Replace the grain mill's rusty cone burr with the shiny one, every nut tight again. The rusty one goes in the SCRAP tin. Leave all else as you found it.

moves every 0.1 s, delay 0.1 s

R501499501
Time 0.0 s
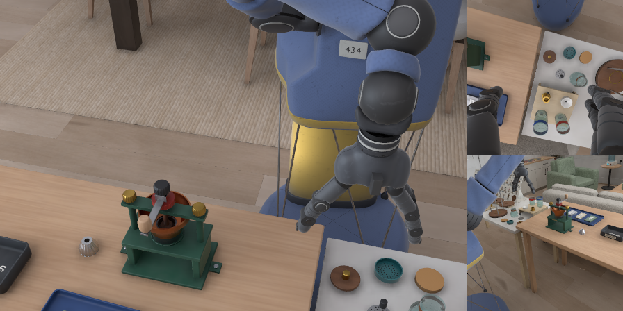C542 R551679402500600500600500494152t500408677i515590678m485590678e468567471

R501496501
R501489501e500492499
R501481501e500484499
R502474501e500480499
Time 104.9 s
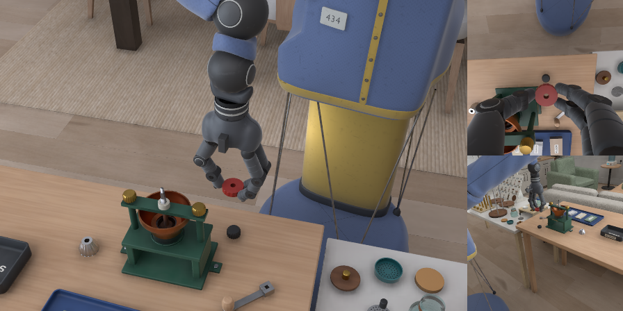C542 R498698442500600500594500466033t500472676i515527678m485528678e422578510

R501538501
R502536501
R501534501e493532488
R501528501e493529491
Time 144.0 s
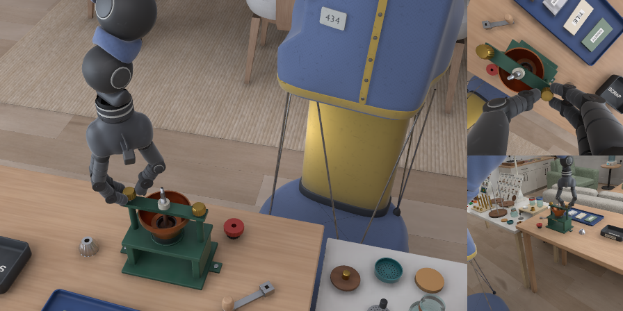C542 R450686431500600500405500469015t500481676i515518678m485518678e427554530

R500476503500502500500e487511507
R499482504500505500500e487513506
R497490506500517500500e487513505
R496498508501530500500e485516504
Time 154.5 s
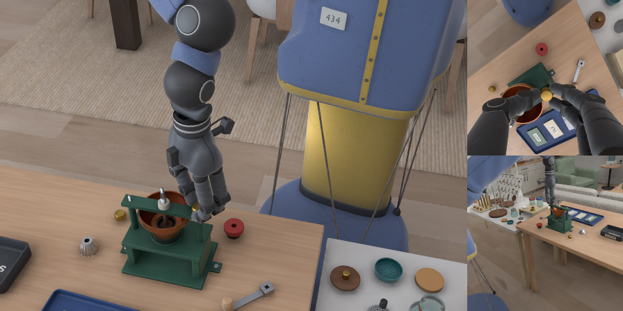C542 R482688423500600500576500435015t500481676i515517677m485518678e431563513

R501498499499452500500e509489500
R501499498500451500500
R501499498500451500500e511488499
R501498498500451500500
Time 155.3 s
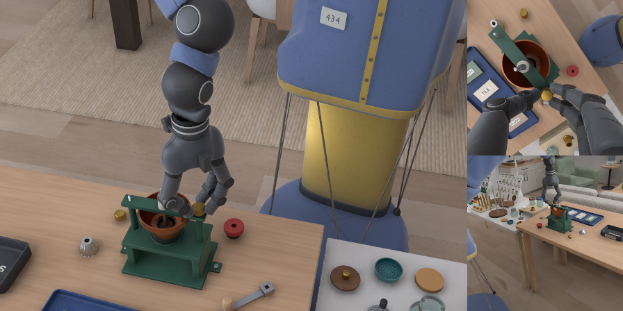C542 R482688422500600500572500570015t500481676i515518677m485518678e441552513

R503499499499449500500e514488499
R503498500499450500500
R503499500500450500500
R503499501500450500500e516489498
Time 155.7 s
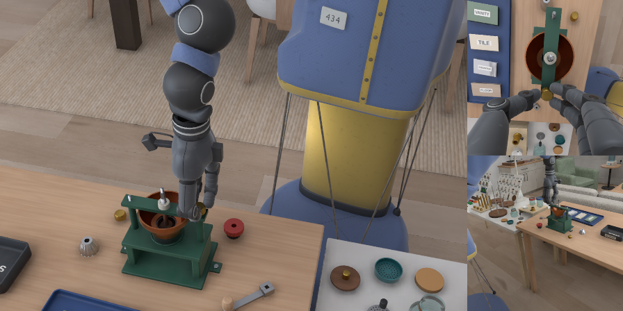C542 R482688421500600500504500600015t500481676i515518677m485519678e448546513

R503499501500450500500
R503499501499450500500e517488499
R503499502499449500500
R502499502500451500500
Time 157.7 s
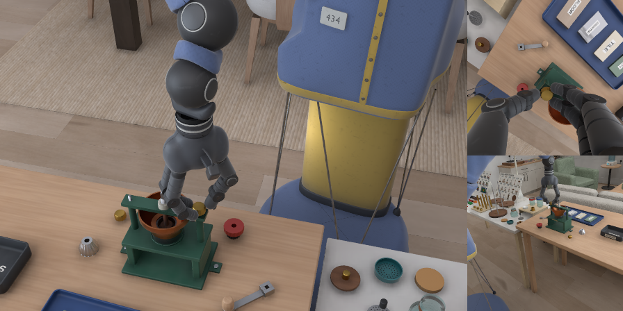C542 R483687422500600500407500464018t500479676i515520678m485520678e449545514

R502498499500536500500
R502499499501546500500t500499500i500501500
R501499499501549500500t500498500i500501500
R501499499500550501500i500501500m500501500e489514496
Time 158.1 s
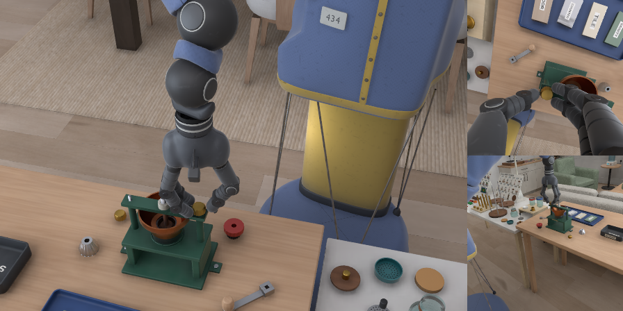C542 R483687422501600500401501513022t500478676i515522678m485522678e442551514

R501499499500550501500i500501500
R501498499500550500500i500501500
R500499499500550500500e488515497
R499499500500550500500
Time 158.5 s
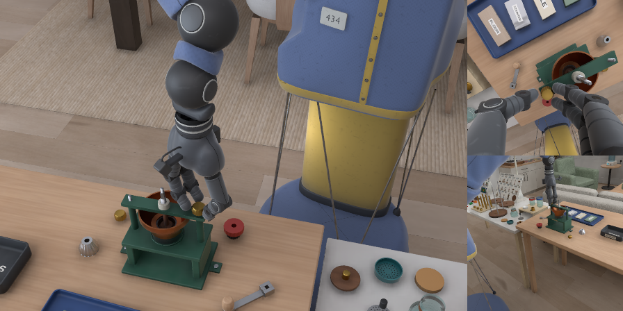C542 R483687421500600500437500577024t500476676i515523678m485523678e436557513

R500499500500550500500t500499501
R500499500501550501500e491514496
R500499500501550501500
R501499501500550500500e491513497
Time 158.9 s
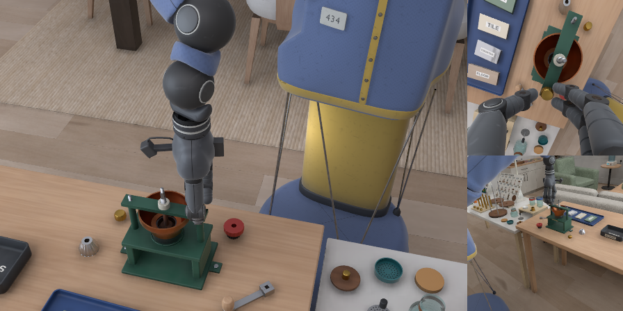C542 R482687421500600500507500600025t500475677i515523678m485523678e432563512

R500499502500549500500
R500498502500548500500
R501499501500548500500e492514498
R501499501500548500500
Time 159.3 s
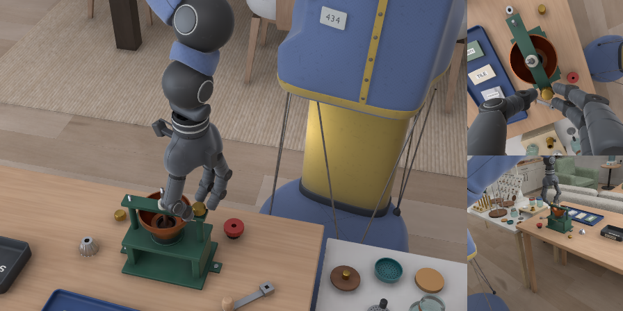C542 R482687422500600500578500562026t500475677i515523678m485523678e427569512

R501499502501548500500e493512497
R501499502501548500500
R501498502500548501500e494511498
R501499502500547501500
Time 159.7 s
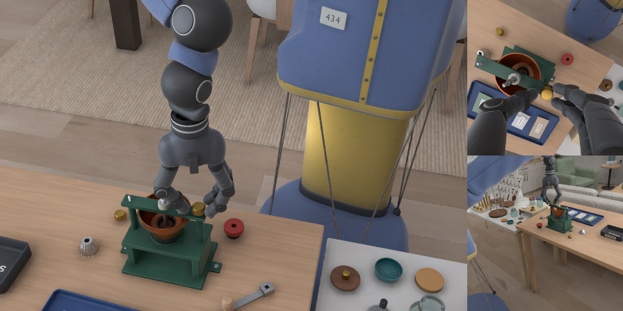C542 R482687422500600500600500495026t500475677i515523678m485523678e424574511

R502499502500548500500e494512498
R502499502500548500500
R502498502500547500500e494511498
R503499501500548500500
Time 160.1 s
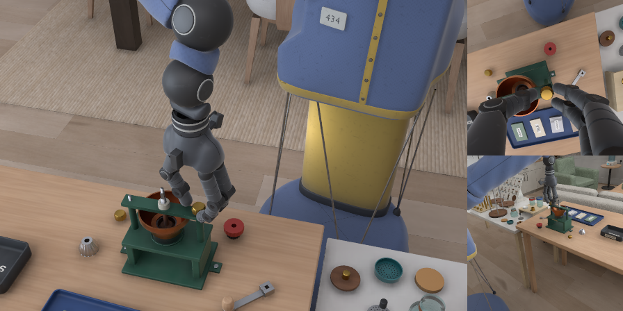C542 R482687423500600500572500430026t500475677i515523678m485523678e422578511

R503499501500548500500e496510497
R503500501500545500500t500506500i500495500m500496500e498505499
R502500501500537500500e500500500
R502500501500526500500t500506500i500495500m500496500
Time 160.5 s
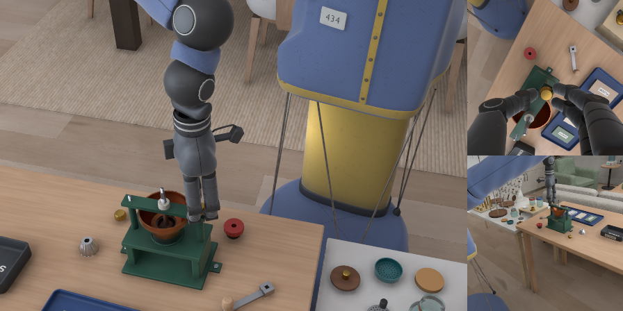C542 R482687423500600500511500401021t500477677i515521678m485522678e421580510

R502499501500514500500t500501500i500496500m500496500
R502500500500501500500t500504498i500498499m500498499
R501499500500487500500t500509496i500495498m500495498
R501499501500474500500t500513495i500493497m500493497e502496501
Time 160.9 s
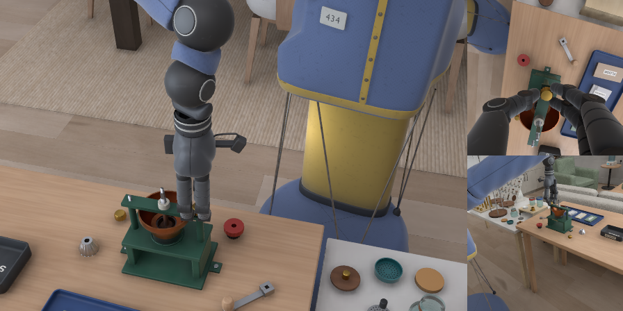C542 R482688423500600500495500400017t500479677i515518678m485519678e421580510

R500499500500462500500t500511496m500494498
R500498500500455500500e504492501
R500498499500452500500t500510496i500492497
R501498499500452500500e505492501
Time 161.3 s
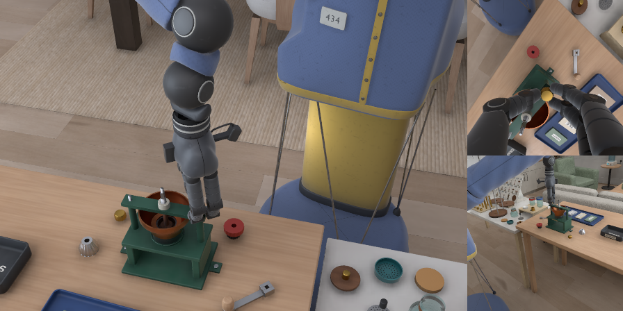C542 R482688423500600500545500411014t500481676i515518678m485518677e422577510

R501498499499452500500
R501498499499452500500e505491502
R501498499500452500500
R501498499500452500500e506491500
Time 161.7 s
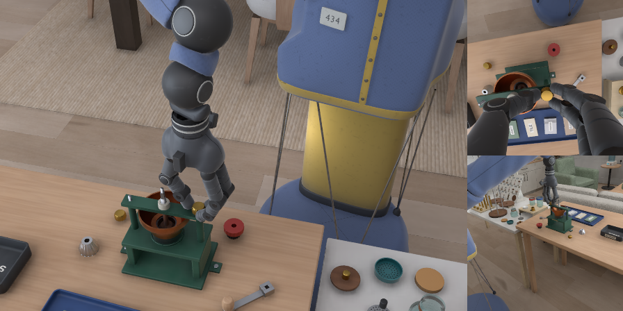C542 R481688422500600500593500463014t500481676i515518677m485518677e425573511

R502498499500452500500
R502498499499452500500e507490500
R502499499499453500500
R502498499500452500500
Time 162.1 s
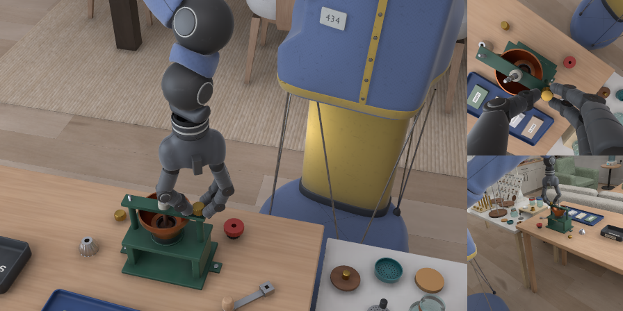C542 R482688422500600500594500533014t500482676i515518677m485518677e428568511

R502498499500452500500e509490499
R503498499500452500500
R503498500499451500500e510489500
R503498500499450500500
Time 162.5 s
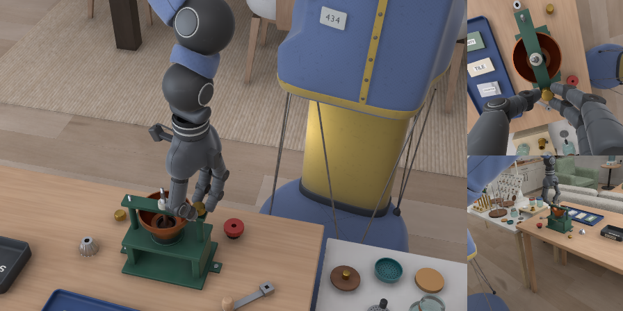C542 R482688421500600500549500587014t500482676i515518678m485518677e432563511

R503498501500450500500
R503498501500450500500e511488500
R503498501500450500500
R502498501499450500500e511488501
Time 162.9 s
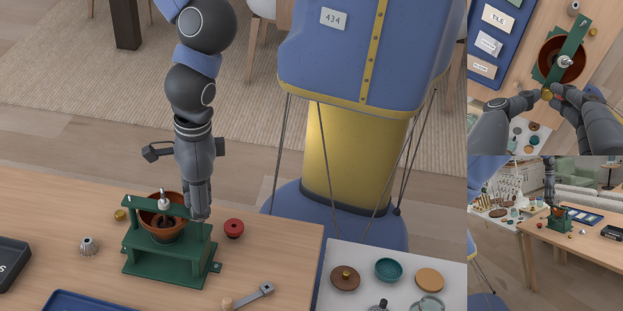C542 R483688421500600500476500597014t500482676i515519678m485518677e437557512

R502498502499450500500
R502498502500449500500
R501498502500450500500e513488500
R501498502500450500500
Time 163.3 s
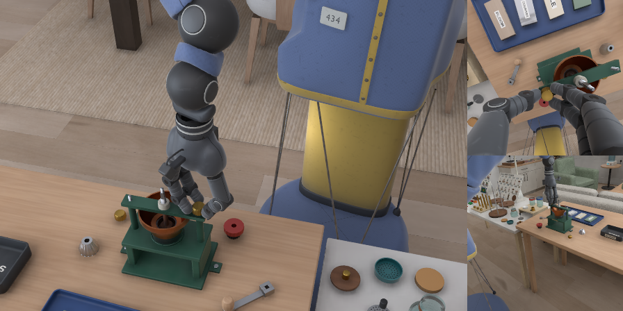C542 R483688422500600500411500546014t500482676i515518678m485518677e443550513

R501498502500450500500
R501499502500450500500e514488501
R501498502500452500500
R501498501500461500500e497503500
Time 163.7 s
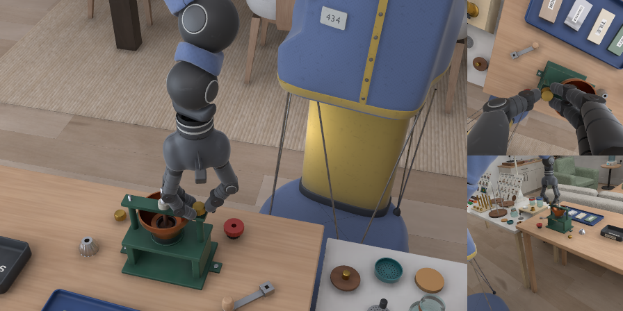C542 R483688422500600500402500482014t500482676i515518677m485518677e448545514

R500499501500472500500e483514499
R500499501500486500500
R501498500500496500500
hold
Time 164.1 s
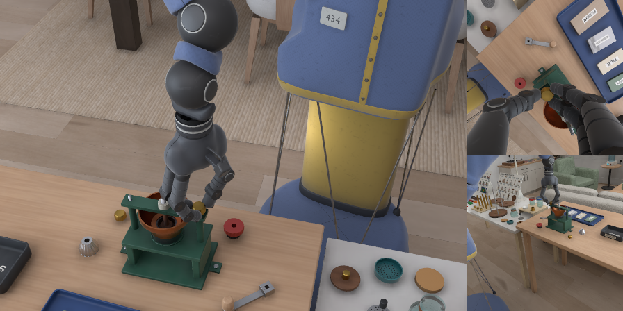C542 R483688423500600500418500442013t500482676i515518677m485517677e446547514

hold
Rt500506498i500495498m500496499e494507498
Rt500501500i500499500m500499500e490510499
R501498500500501500500t500499500i500501500m500501500e489511499
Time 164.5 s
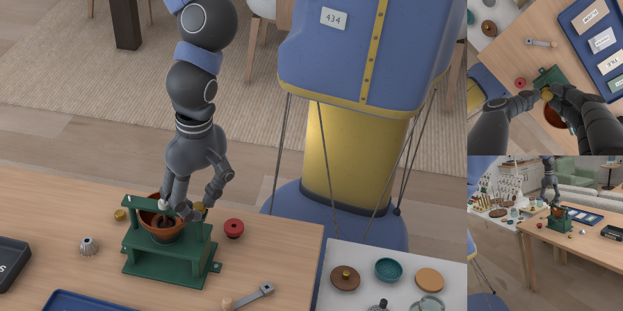C542 R483688423500600500418500442014t500482676i515518677m485518677e445548514

R502497500500503500500t500498500i500502500m500502500e488512498
R502497500500511501500t500497500i500504500m500504500e480520497
R502497500500522501500
R501499500500535500500i500502500
